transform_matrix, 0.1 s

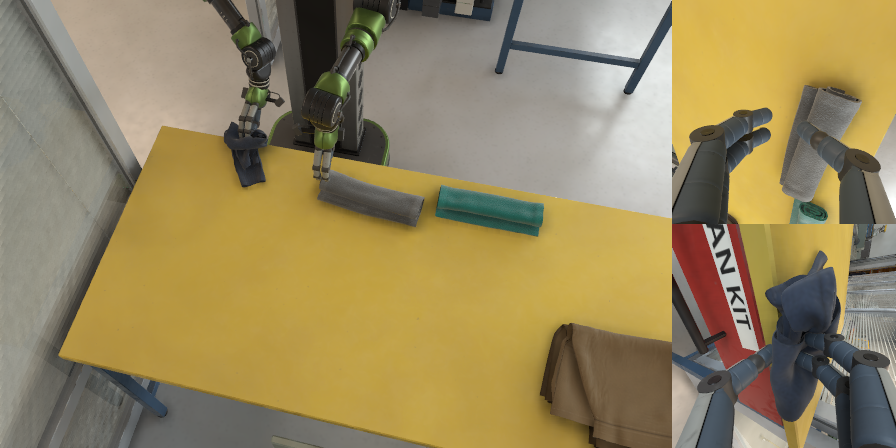R 310 -117 807, 86 -6 -50, 50 -3 86, 21, tips 0 -14 146, 12 29 147, -12 18 148. L 465 161 942, 37 0 -93, -93 0 -37, 26, tips 0 22 146, 12 -20 147, -12 -21 147. Base. Camera 1323 444 2328, -45 -14 -88, -24 97 -3
right matrix: 0.065 0.502 0.862 0.310 0.998 -0.032 -0.057 -0.117 -0.001 0.864 -0.503 0.807; gripper: 0.021; thumb: 0.000 -0.014 0.146; index: 0.012 0.029 0.147; middle: -0.012 0.018 0.148
left matrix: -0.002 -0.928 0.373 0.465 -1.000 0.003 0.002 0.161 -0.003 -0.373 -0.928 0.942; gripper: 0.026; thumb: 0.000 0.022 0.146; index: 0.012 -0.020 0.147; middle: -0.012 -0.021 0.147
base: 0.000 0.000 0.000

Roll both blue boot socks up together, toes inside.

right matrix: 0.065 0.502 0.862 0.311 0.998 -0.033 -0.057 -0.117 0.000 0.864 -0.503 0.810; gripper: 0.002; thumb: 0.000 -0.009 0.146; middle: -0.012 0.011 0.147
left index: 0.012 -0.021 0.147
